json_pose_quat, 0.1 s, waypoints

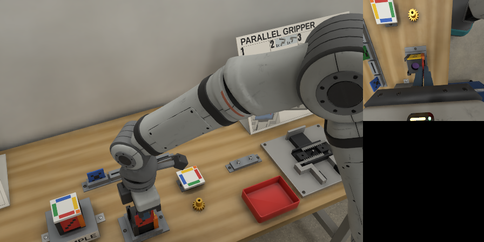R 307 395 897, -1 -1 -100, -98 -20 1, 3. Camera -118 400 1584, 70 -15 -69, -21 -98 0
{"arm": {"position": [0.307, 0.395, 0.897], "rotation": [0.004, 0.776, -0.631, 0.000], "gripper": 0.003}}

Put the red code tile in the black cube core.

{"arm": {"position": [0.307, 0.395, 0.895], "rotation": [0.004, 0.773, -0.635, 0.002], "gripper": 0.000}}
